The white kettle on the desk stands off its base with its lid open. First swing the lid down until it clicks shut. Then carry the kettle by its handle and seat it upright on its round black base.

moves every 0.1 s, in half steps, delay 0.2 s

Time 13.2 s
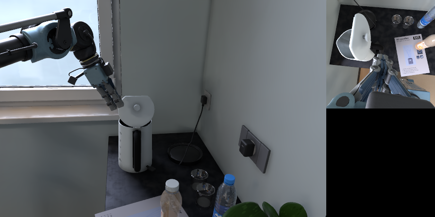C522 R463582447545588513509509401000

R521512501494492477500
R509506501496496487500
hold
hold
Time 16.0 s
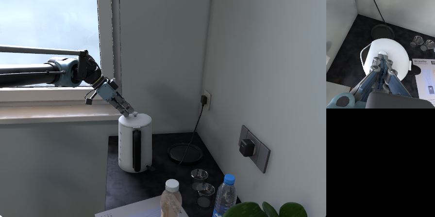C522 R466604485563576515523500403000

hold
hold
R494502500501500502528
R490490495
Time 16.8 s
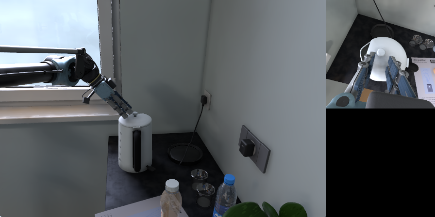C522 R464602484562577515523500403034

R465536413
R475550418499500498500
R492564429499500498500
R509576442499500498500
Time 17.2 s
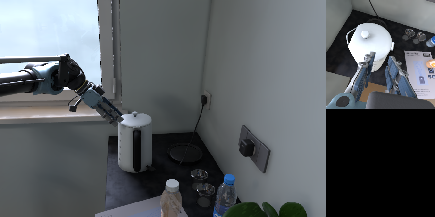C522 R456605465564575516524500403034

R524584456
R532586469
R534578476
R530566482500502500500
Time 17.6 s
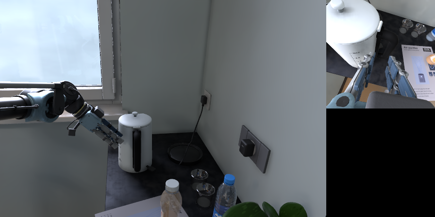C522 R458620455565574516524500403034

R519548487
R510528492
R503510495
hold
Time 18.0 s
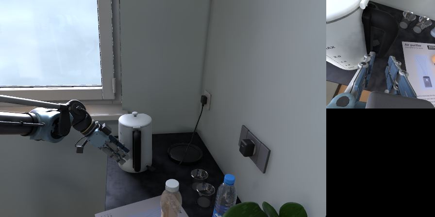C522 R466636450565574516523501403034

R496498501
hold
R500500500
R508504499
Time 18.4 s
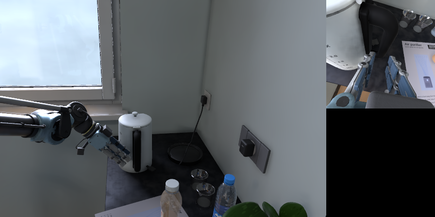C522 R466637450565574516523500403034

R520508502499502498500
R529506505
R534502508498502501500
R537500509
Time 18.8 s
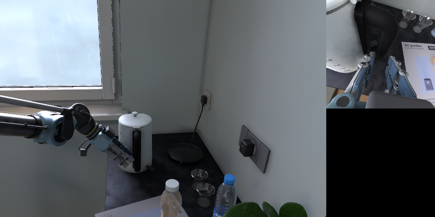C522 R470639450566574515522500403034

R537500509
R532500506
R525498505
R513498502
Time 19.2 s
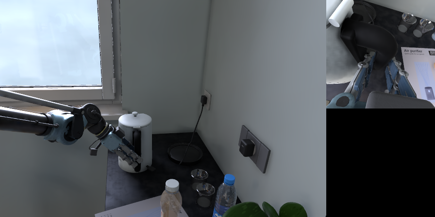C522 R477639452565575514522500402034

hold
hold
hold
hold
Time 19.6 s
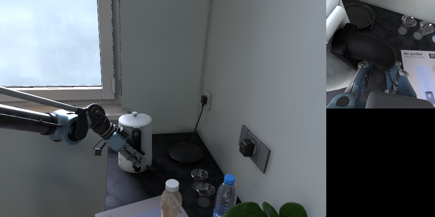C522 R481639453565574514522500402034

R496498501500500500466
hold
hold
hold
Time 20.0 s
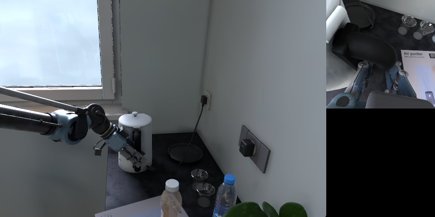C522 R481640453565574514522500402029

R497496499
R498488501
R501478504502500499500
R507460508
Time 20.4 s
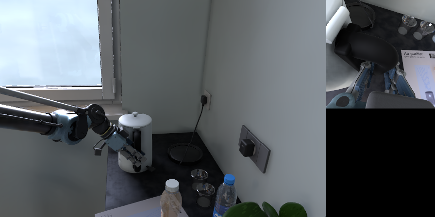C522 R481640453565575514522500402026

R514446517506500500500
R529440531
R543446543513502500500
R555458553511504501500
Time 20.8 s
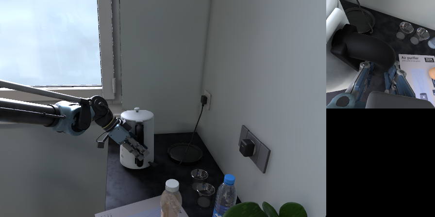C522 R483633455565575512522497403027

R560476562511504501500
R563492564
R561500558508502499500
R557504553
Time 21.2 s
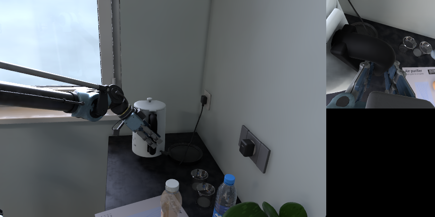C522 R497626468565575512520499402027

R552506550
R547504546
R538504538511502501500
R523502526
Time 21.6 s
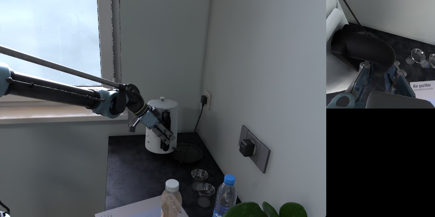C522 R511629480566574511519498402027

R511498515
R502494506
hold
hold
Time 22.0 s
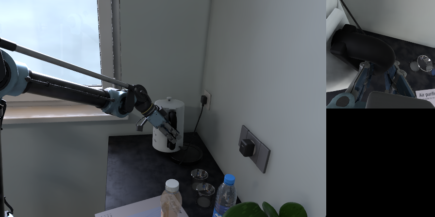C522 R517631485566574511518498402027

R494490500511500503500
R494490500513500502500
R497492497513500502500
R502494493513500502500
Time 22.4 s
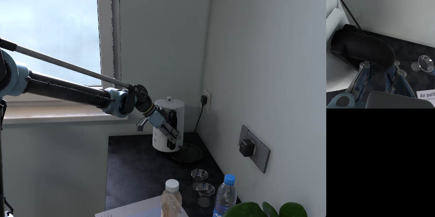C522 R517631485565575512518500402027

R508494487515500501500
R517496480519500500500
R524496475517500501500
R530494475513500502500
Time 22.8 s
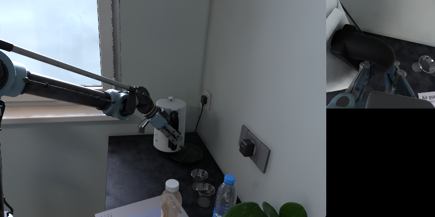C522 R519631483565574516518505402027

R532492477
R534492476
R533490479508502499500
R533490479
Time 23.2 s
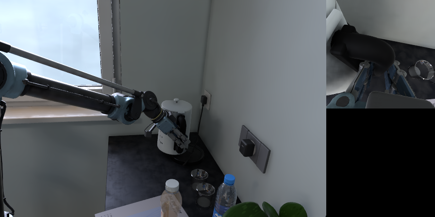C522 R525632479564574519519508402028

R533492479
R534492481
R526490483
R515490489
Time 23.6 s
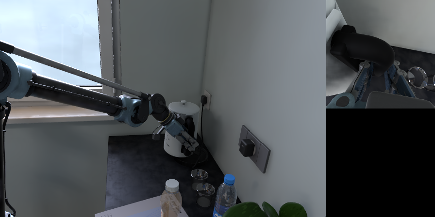C522 R535632474565574519519508402027

R504490494
R499490496
hold
hold
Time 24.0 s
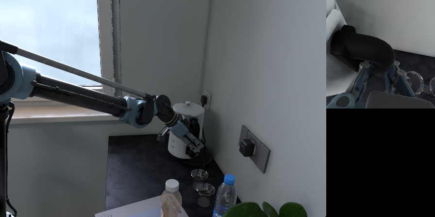C522 R539632472565574518518508402027

hold
hold
R492490501509504501500
R487490500509506501500
